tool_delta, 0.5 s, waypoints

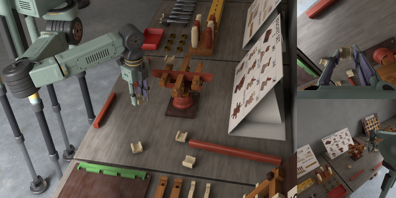R -104 825 1078, 0 100 0, 71 0 70, 33. Base. Camera 939, -5 61 79, 100 8 0

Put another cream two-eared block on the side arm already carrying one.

R483545416500501560468
